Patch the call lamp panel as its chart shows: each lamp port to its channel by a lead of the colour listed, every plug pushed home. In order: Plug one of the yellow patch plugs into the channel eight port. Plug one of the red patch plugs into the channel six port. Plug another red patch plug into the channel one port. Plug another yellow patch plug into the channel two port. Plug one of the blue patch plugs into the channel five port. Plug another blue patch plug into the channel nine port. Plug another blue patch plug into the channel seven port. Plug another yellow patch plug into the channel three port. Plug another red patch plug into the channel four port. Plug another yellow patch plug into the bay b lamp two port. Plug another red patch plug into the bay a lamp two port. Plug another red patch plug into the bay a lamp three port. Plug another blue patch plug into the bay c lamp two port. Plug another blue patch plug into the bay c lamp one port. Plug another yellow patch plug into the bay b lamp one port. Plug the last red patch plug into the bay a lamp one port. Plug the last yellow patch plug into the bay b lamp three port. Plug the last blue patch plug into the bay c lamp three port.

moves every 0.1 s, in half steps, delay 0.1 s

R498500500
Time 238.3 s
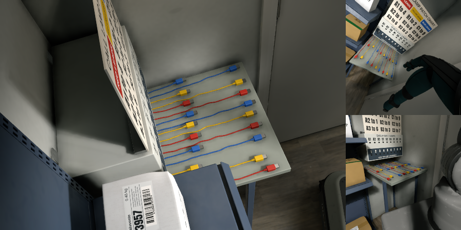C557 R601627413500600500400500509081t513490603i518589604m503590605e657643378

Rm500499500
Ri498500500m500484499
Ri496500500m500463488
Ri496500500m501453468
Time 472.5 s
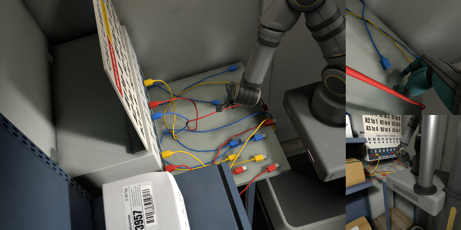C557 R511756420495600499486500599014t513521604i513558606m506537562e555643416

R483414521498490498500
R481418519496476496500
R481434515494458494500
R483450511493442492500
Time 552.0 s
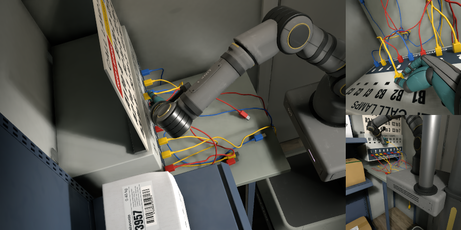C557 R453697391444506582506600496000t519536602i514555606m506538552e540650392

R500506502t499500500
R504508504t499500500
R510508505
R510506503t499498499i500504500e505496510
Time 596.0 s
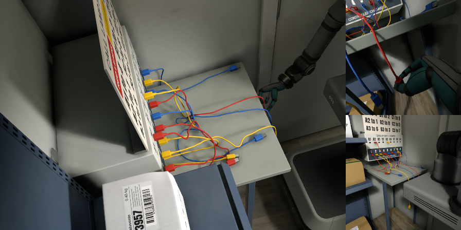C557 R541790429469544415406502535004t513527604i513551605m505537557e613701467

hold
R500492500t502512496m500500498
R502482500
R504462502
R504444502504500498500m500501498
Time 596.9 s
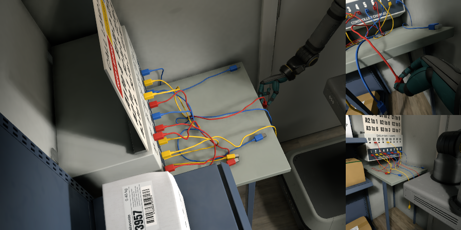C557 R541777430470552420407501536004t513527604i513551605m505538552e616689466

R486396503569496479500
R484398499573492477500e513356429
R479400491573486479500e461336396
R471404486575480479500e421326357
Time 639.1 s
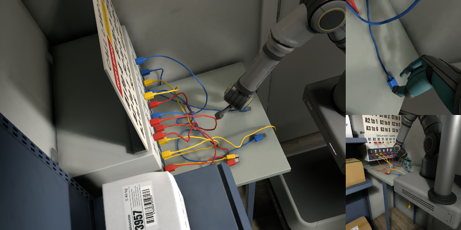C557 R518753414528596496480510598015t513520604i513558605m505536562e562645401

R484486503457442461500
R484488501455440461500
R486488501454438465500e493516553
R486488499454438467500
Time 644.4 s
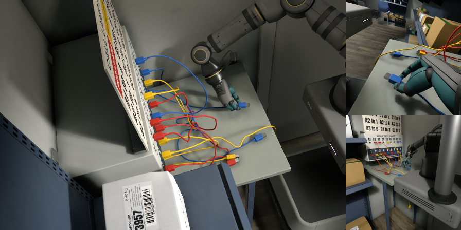C557 R516752413552586502492508401004t513527604i513550605m505537555e561681448

R468434502549554489500m500501498
R466434502551560491500
R466434502552564493500
R466434504548566495500
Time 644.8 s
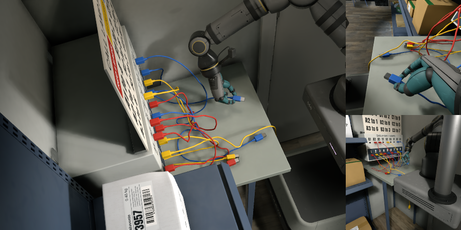C557 R511742414558581509466534412004t513527604i513550605m505538553e562669443

R466432504546568499500
R466434506544570501500e521436453
R464434506542572505500
R462436508539572508500
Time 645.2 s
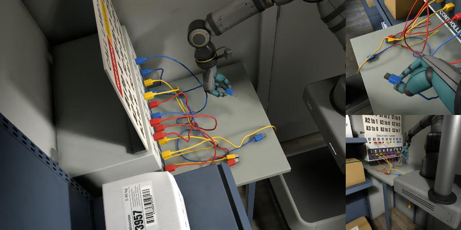C557 R506731414562578506439553441004t513527604i513550605m506538553e565657435

R461436511537574510500
R461436511533574514500
R461436511531574518500
R461438511529574520500
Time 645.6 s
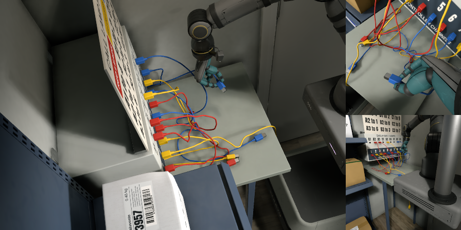C557 R500721416559581498420557481004t513527604i513550605m506538553e568649427

R461438511526574524500
R461438513524574527500
R463436512522574531500
R463436512518574533500
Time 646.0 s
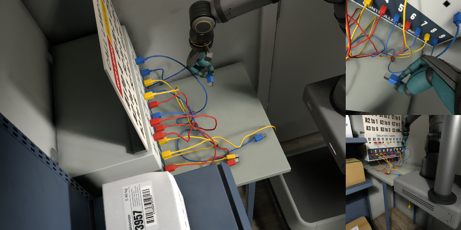C557 R494712417545588489415547523004t513527604i513550605m506538553e572643419

R463438510516574537500
R462440508513572541500
R460446509511570543500
R456454505507568546500
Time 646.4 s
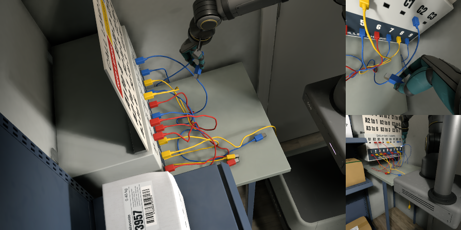C557 R487703419521596483424527559004t512527604i513550605m506538553e576638412

R452462503505568548500
R446470500503566552500
R442476498502562554500
R440484496500558556500e485504489
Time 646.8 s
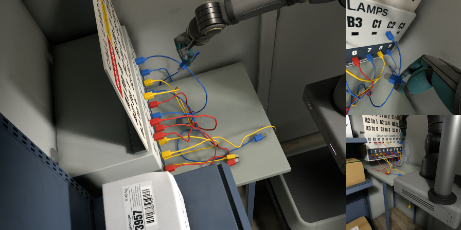C557 R478697419490598484446508584004t512527604i513550605m506538553e577637407

R437490494498554556500
R433496492497544550500
R431502488497534540500
R433510488498522526500
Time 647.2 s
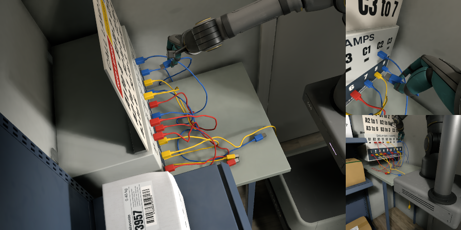C557 R468695419459591491470496595004t512527604i513550605m506538553e574638405

R437514488
R449514491
R463512492500502504500
R478508495
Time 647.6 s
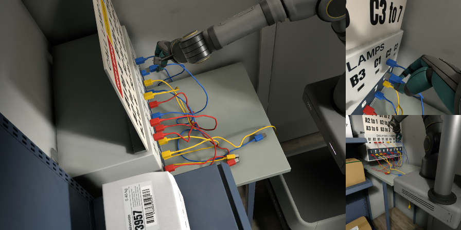C557 R458697417451587493478495597004t512527604i513550605m506538553e566642405

hold
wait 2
R500498500
hold
hold
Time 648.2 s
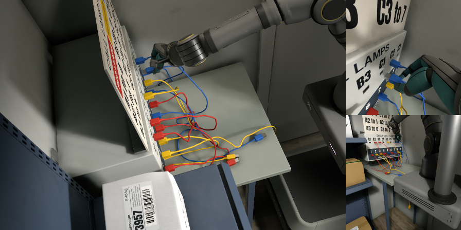C557 R456698417450586493478495597004t512527604i513550605m506538553e564644405

hold
R496498500504504498500
R492498501506508496500
R490498499506508496500
R488498497
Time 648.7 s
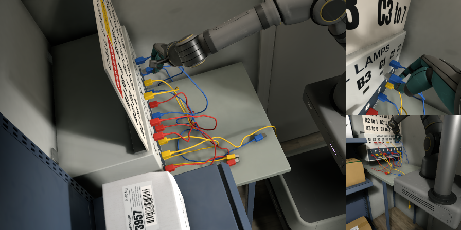C557 R456697417451587495479494598004t512527604i513550605m506538553e563644405

R488498497
R488498497
R488500499
R488500499
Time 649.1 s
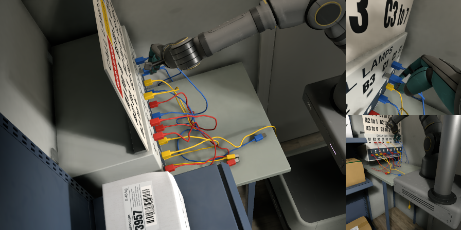C557 R454697416452588498481492598004t512527604i513550605m506538553e560646404

R488500499
R488500497
hold
Rt504513497
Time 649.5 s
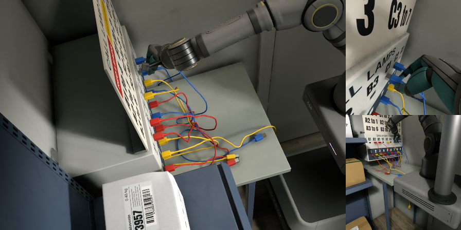C557 R452697416452588498481492598004t511527604i513550605m506538553e559648404

hold
hold
hold
R492500497t505517494i504481492
R492500495t506528487i506471484m500500501
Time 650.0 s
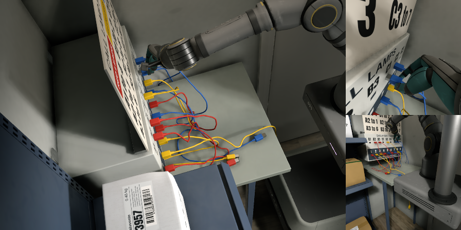C557 R452697416452588498482492598004t511527604i513551606m506538553e558648404

R489500491t508536479i507463475
R487500485i504462474
R487502485t509535479
R485502483i509462475m500500499
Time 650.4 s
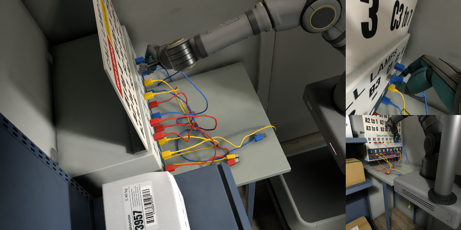C557 R452697416452588498482492598002t510529604i514550606m506538553e558648404

R483502485i509462475
R481502485
R477502485
R475504486
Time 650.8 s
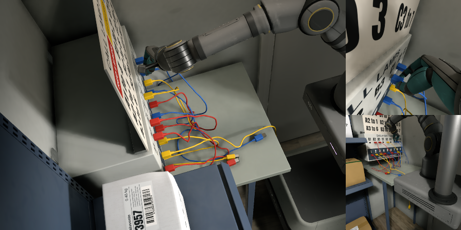C557 R451697415452588498482492598002t511530603i513552606m506538553e556650403

R475504488t508534480
R475504490498496504500
hold
hold
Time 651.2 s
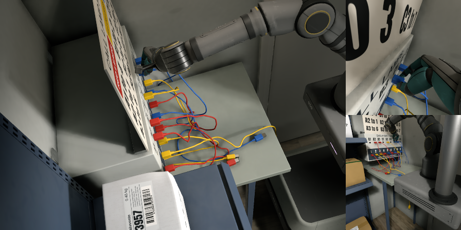C557 R449697414452588498483492598001t508531603i513552606m506538552e554651403

hold
hold
R488502493t505518493i504477491
R490502495t501500500i500499500
R494502498t501499500i500501500
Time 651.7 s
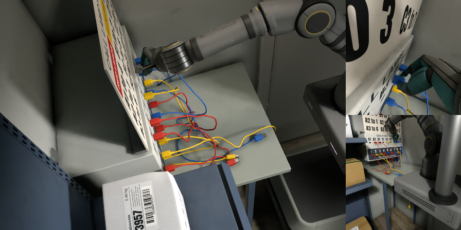C557 R449697414451587498482492598002t506531603i513553606m506538552e555651403

R500504502t502500500i500499500
R509502507t501500500i500498499
R511500509i500499499
R511500509t501493500i500505499m500500501
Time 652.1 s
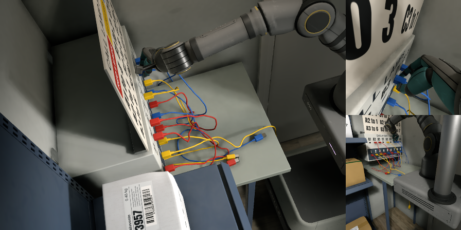C557 R448697414451587497481492598005t508529603i513555606m506538552e555650403

R510496507t503491501i500506499m500500502
R512488507t504490501i500504500m500499506
R518480507t503496501i500500499m500500505
R533466508i500499500m500500505
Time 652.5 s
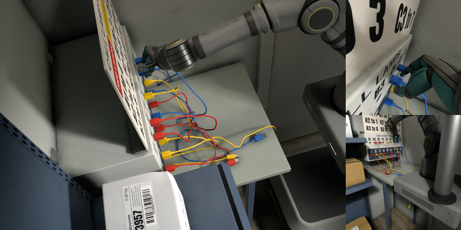C557 R450696415451587497481493598016t511520604i513560605m506537556e557649404

R545456509502496496500t501501500i500499500m500500505
R557454508503488488500t501501500i500499500m500500502
R561460508505478480500i500499500m500500502
R558472502506464468500
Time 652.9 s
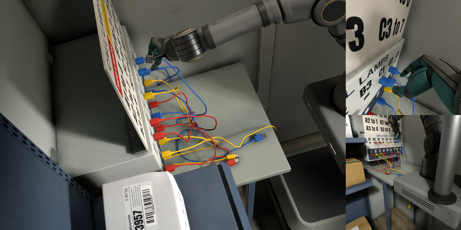C557 R457690417453588496478492597015t512520604i513559605m506537561e563644404

R554484498507452459500e539480519
R550494495507442453500
R548500493507436453500
R546502491507432455500
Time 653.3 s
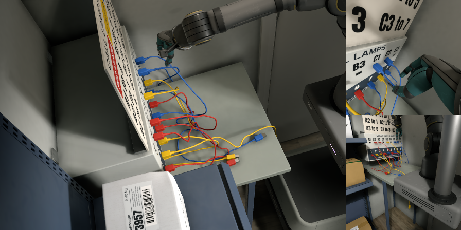C557 R466688416474596491453496588015t512520604i513558605m506537562e570640406

R545504489507430457500
R545506489508428461500
R547506489506426464500
R547508487506424468500
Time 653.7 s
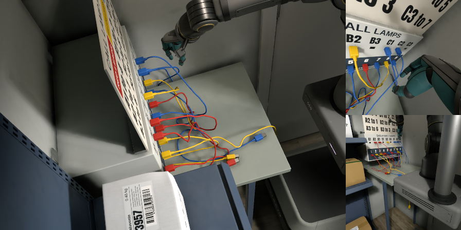C557 R475689414500600490424506565015t512520604i513558605m506537562e574639409

R545510485504422470500
R543516481502422474500
R541520479502420476500e512500523
R540524475501420480500e512500523
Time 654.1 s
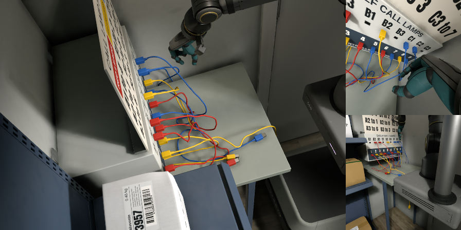C557 R482691412519598497406519529015t512520604i513558605m506537562e577638411

R538526473501418484500e510502525
R538528473499418488500
R538530471497418490500
R538530473496418494500
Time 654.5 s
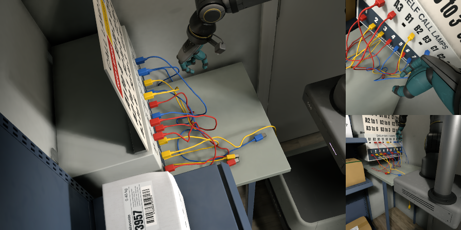C557 R489695408526596508405527487015t512520604i513558605m506537562e579638414

R538530473496418498500
R540530473494418502500
R540532471494418504500
R540532473493418509500e519510541
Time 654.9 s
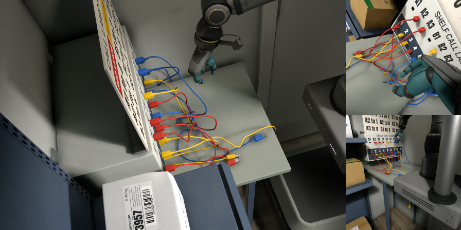C557 R495700404522596517420527447015t512520604i513558605m506537562e581638418

R540532473491420513500e517514549
R541534477489420515500
R539536477487422519500
R537538480487422523500
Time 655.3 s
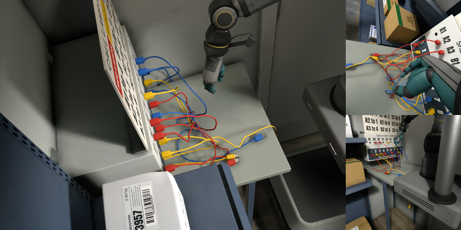C557 R501705400507598519449520417015t512520604i513558605m506537562e584640424

R535540482486424525500
R533542482486424529500
R533544484484426531500
R531542484484432533500
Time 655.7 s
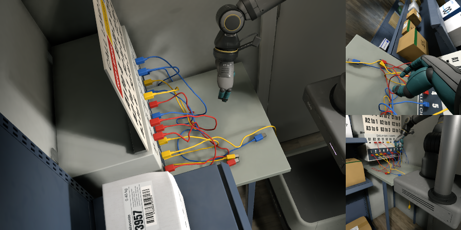C557 R506712397487599511485509401015t512520604i513558605m506537562e587645435

R529538486484440531500
R521530489488452525500
R515522491491466519500
R508512495495480512500
